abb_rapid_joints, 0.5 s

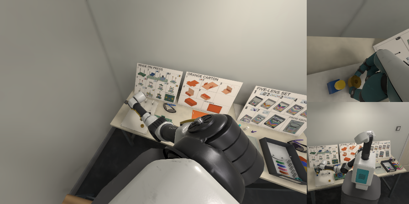R joints 28 7 53 -5 -45 17, 585 -320 15, 0 0 -100, 96 -28 0, 11, tips 14 29 124, 16 65 125, 6 44 67, -9 40 59, -21 40 53. Torso joints 454. Base. Head -41 51. Camera 49 -54 763, 47 -42 -78, -66 -75 0
MoveAbsJ [27.6,6.5,52.8,-4.7,-44.7,17.5], vmax, fine, tool0;
g_MoveTo 10.7;
Set_thumb [14.2,28.6,124.1];
Set_index [15.7,65.0,125.1];
Set_middle [6.3,43.7,67.2];
Set_ring [-9.4,40.2,59.3];
Set_little [-21.1,39.8,53.5];
Set_torso [453.7];
Set_base [0.0,0.0,0.0];
Set_head [-41.4,50.9];

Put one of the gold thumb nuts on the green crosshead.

MoveAbsJ [22.3,10.0,75.1,4.1,-60.9,8.7], vmax, fine, tool0;
g_MoveTo 0.0;
Set_thumb [17.2,42.6,120.1];
Set_index [17.0,52.9,121.6];
Set_middle [6.3,43.7,63.7];
Set_ring [-10.0,40.7,57.2];
Set_little [-21.3,41.3,50.8];
Set_base [0.1,-0.1,0.0];
